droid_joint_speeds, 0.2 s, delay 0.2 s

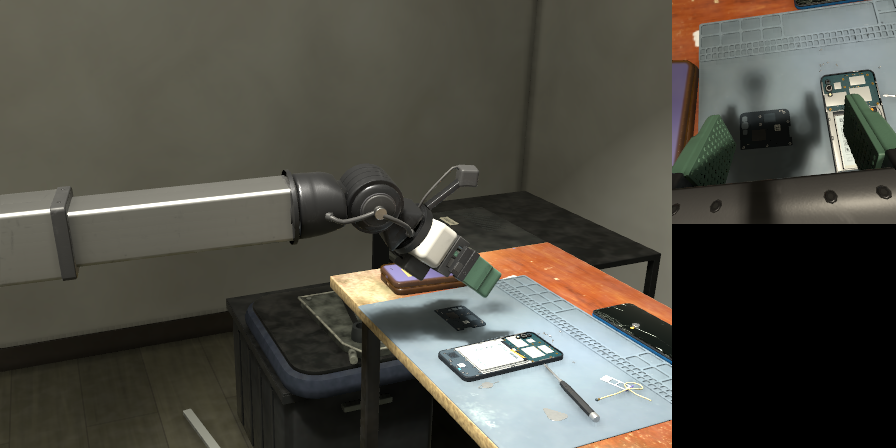R joints -82 92 248 232 6 -42 166, 79 1154 92, 3 77 -64, 100 3 8, 94. Camera 882 648 487, -88 35 -33, 37 93 0

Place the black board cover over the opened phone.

[-0.02, -0.03, 0.017, 0.017, 0.05, -0.02, 0.09, 0.00]
